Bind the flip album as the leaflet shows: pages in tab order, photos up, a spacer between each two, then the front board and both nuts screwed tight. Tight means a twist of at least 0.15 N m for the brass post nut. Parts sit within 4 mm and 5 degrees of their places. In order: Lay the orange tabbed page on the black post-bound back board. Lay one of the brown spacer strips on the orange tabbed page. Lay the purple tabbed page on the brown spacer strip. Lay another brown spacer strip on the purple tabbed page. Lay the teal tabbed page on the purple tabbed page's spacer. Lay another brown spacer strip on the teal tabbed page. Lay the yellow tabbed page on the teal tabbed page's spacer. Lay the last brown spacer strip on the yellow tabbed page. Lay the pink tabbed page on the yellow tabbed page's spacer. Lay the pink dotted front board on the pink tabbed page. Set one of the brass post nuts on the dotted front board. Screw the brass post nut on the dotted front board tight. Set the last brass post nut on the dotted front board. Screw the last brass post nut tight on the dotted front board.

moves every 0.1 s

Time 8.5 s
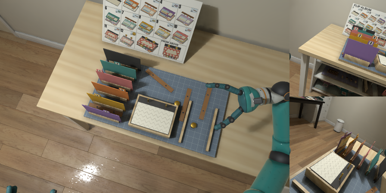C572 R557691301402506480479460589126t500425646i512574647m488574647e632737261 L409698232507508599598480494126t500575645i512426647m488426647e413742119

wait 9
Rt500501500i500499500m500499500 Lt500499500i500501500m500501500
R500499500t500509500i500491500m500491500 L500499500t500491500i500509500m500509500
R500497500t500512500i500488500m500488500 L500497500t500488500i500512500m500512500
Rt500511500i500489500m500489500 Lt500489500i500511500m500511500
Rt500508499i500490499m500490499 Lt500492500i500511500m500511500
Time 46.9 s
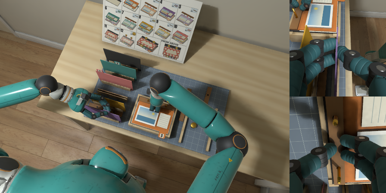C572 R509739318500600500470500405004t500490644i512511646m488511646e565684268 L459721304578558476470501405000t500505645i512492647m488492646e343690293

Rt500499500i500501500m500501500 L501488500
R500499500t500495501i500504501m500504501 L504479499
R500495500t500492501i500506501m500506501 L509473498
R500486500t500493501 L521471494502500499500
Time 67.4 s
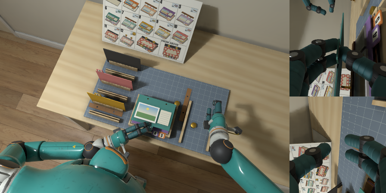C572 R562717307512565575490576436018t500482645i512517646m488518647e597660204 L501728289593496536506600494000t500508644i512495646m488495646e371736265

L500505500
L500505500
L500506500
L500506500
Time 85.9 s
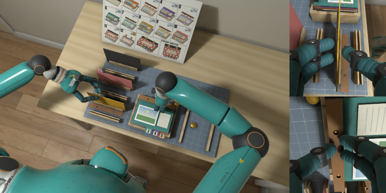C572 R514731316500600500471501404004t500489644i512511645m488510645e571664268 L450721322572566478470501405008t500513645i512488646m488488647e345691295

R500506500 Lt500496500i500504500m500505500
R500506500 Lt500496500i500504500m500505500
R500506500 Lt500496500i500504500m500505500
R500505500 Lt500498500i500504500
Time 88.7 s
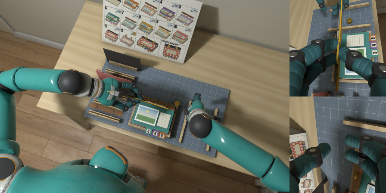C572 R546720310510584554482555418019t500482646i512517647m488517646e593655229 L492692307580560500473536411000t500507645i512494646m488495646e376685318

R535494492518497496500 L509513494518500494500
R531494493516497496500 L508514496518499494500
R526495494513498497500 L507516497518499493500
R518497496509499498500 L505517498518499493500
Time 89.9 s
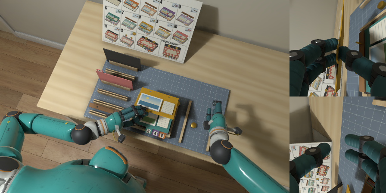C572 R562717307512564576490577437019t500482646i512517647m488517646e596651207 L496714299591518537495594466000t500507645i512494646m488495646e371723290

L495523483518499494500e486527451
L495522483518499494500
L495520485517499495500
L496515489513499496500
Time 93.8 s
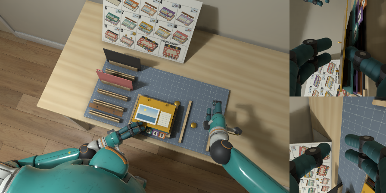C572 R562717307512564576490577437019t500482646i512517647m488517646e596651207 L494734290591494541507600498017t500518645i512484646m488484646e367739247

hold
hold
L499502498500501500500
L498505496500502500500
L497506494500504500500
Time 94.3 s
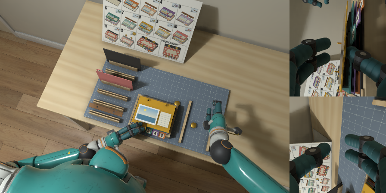C572 R562717307512564576490577437019t500482646i512517647m488517646e596651207 L493734290591494540507600498019t500519645i512483646m488482646e367739246

L497504493500506500500
L497502492500508500500
L497500492500509500500
L498499493499510500500
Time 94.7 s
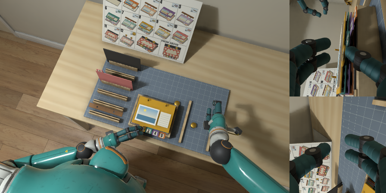C572 R562717307512564576490577437019t500482646i512517647m488517646e596651207 L492736286595494529507600498019t500519645i512483646m488482646e364737248

L498498493499509500500
L499492495498506501500
L500485498495501504500
L501479504492496507500e496470574
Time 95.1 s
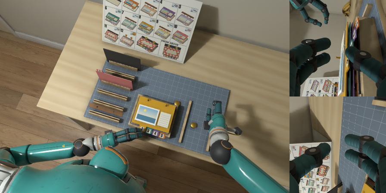C572 R562717307512564576490577437019t500482646i512517647m488517646e596651207 L492733283598496521505600494019t500519645i512483646m488482646e360731263

L501477508490493510500e507469573
L501479514489491511500e515474559
L500486521488490512500e518480544
L499491530489489511500e517481535
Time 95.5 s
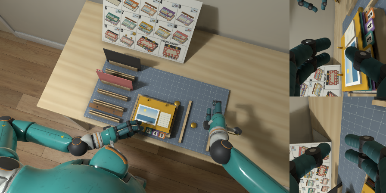C572 R562717307512564576489577437019t500482646i512517647m488517646e596651207 L492725288594514530492597479019t500519645i512483646m488482646e364720289

L499498537489488510500e515482530
L498502541489488510500e514482527
L498504542489488510500e513482525
L496503541489488510500e513480523
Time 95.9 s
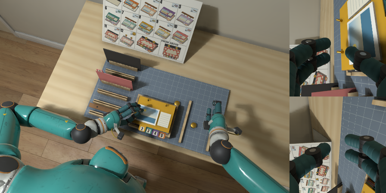C572 R562717307512564576489577437019t500482646i512517647m488517646e596651207 L491725306583537542481589458019t500519645i512483646m488482646e371712301

L495503540489488510500e512479521
L489503534488488510500e507477519
L482502525488490510500
L473500516488491511500
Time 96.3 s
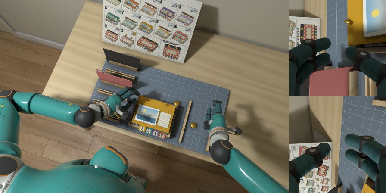C572 R562717307512564576489577437019t500482646i512517647m488517646e596651207 L486727321568556547477577441019t500519645i512483646m488482646e373702309

R500500500 L466499508487492512500
L462498503486493512500
L460498501486493511500e480470504
L460499501486493511500e479469502
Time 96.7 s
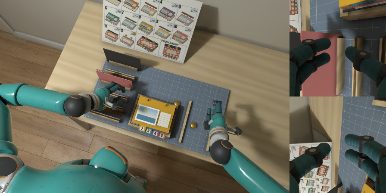C572 R562717307512564576489577437019t500482646i512517647m488517646e596651207 L470727323552576540472559424019t500519645i512483646m488482646e366691311

L460500501486494512500
L462500501486494512500
L465504500486493512500
L469508499487492512500
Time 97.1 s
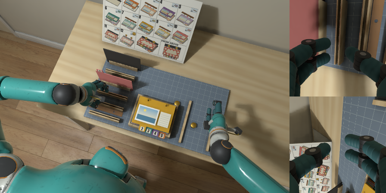C572 R562717307512564576490577437019t500482646i512517647m488517646e596651207 L455728323536589529472540413019t500519645i512483646m488482646e358680311

L472513498488491511500
L475516497488491511500
L477519497487491512500
L479519497488491512500
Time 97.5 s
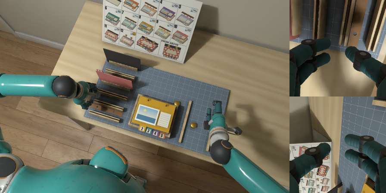C572 R562717307512564576490577437019t500482646i512517647m488517646e596651207 L441735322515598513480516403019t500519645i512483646m488482646e357679310

L481517497489492511500
L484514498492494508500
L489509499495496505500
L494505499497497503500
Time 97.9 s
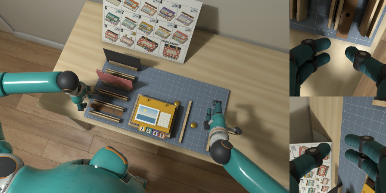C572 R562717307512564576490577437019t500482646i512517647m488517646e596651207 L434741321502600502488502401019t500519645i512483646m488482646e358681311

L498502499
hold
hold
hold
L501502500
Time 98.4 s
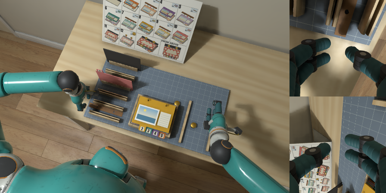C572 R562717307512564576490577437019t500482646i512517647m488517646e596651207 L433742321500600501489501401019t500519645i512483646m488482646e359681311

L501503500
L501504499
L502505499
L502506499500501500500
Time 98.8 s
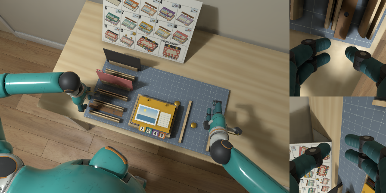C572 R562717307512564576490577437019t500482646i512517647m488517646e596651207 L434744321501600500489500401019t500519645i512483646m488482646e359682311

L501505499
L501505499
L502505499
L502505499
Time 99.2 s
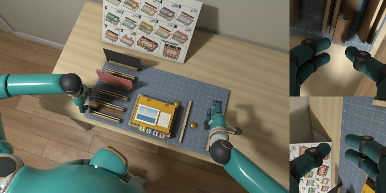C572 R562717307512564576490577437019t500482646i512517647m488517646e596651207 L435746320501600501488501401019t500519645i512483646m488482646e360683311

L501505499
L501506500
L501506500
L501506500
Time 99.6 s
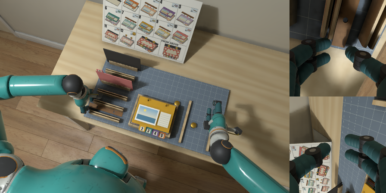C572 R562717307512564576490577437019t500482646i512517647m488517646e596651207 L435749320500600500488501401019t500519645i512483646m488482646e360685311

L500505500
L500504500
L500504500
L500504500
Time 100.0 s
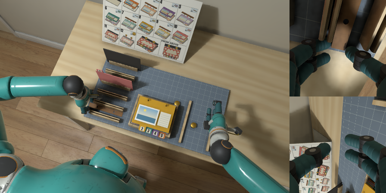C572 R562717307512564576490577437019t500482646i512517647m488517646e596651207 L435751320501600500488500401019t500519645i512483646m488482646e361686310

L500503500
L500500500
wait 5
Lt500497500i500503500m500503500
Lt500495500i500504500m500505500
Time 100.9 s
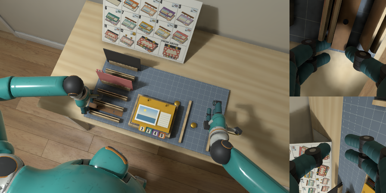C572 R562717307512564576490577437019t500482646i512517647m488517646e596651207 L435751320501600500488501401019t500518645i512483646m488483646e360686310

Li500504500
Lt500495500i500505500m500505500
Lt500495500i500505500m500505500
Lt500499500i500500501m500505500
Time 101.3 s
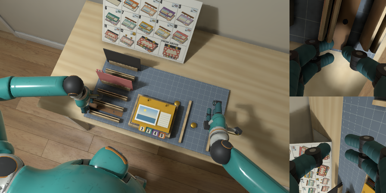C572 R562717307512564576490577437019t500482646i512517647m488517646e596651207 L435750320501600500488501401010t500514646i512487647m488488647e360686310

Li500499500m500505500
Lt500501499m500505500
Lt500498499i500503499m500501500
Lt500494498i500505498m500501498
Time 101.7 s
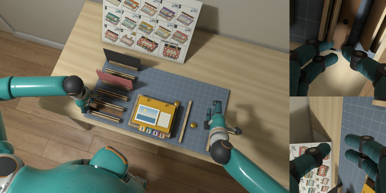C572 R562717307512564576489577437019t500482646i512517647m488517646e596651207 L435750320501600501488501401007t500514645i512487647m488494647e360686310

Lt500493498i500506498m500502498
L500500500
L500499500
L500499500
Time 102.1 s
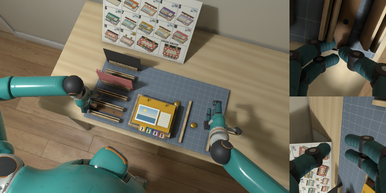C572 R562717307512564576489577437019t500482646i512517647m488517646e596651207 L435750320500600500488501401001t500510644i512489646m488495645e360686310

L500498500
hold
hold
hold
L499500500
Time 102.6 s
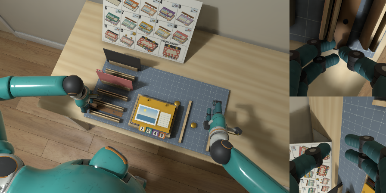C572 R562717307512564576490577437019t500482646i512517647m488517646e596651207 L435750320501600501488501401000t500510644i512489646m488495645e360686310

L497500501
L493499502
L489499502
L486500503
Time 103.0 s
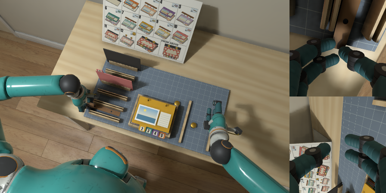C572 R562717307512564576490577437019t500482646i512517647m488517646e596651207 L432749321501600501488501401000t500510644i512489646m488495645e358684309

L484500504500499500500
L484500504
L484500503500499500500
L483500504
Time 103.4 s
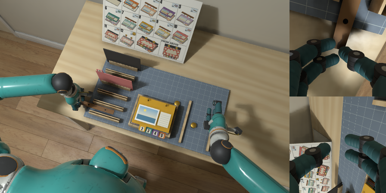C572 R562717307512564576490577437019t500482646i512517647m488517646e596651207 L425749322501600501489501401000t500510644i512489646m488495645e352681306

L484500504
L484500504500499500500
L485500503
L490500502
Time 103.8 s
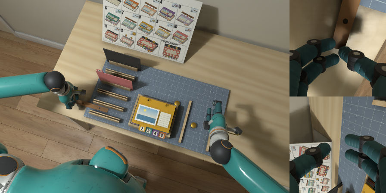C572 R562717307512564576490577437019t500482646i512517647m488517646e596651207 L418750324501600501490501400000t500510644i512489646m488495645e347678302

L494500502
L497500501
hold
hold
hold
